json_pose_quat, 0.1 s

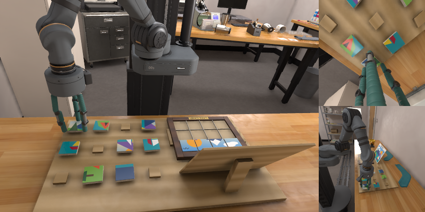R 392 -302 39, 0 1 -100, 100 -2 0, 59. Base. Camera 931 -130 483, -81 16 -56, 14 99 8
{"arm": {"position": [0.392, -0.302, 0.039], "rotation": [0.003, -0.715, -0.699, 0.000], "gripper": 0.059}, "base": [0.000, 0.000, 0.000]}

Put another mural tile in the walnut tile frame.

{"arm": {"position": [0.393, -0.300, 0.050], "rotation": [0.003, -0.719, -0.695, 0.000], "gripper": 0.048}}
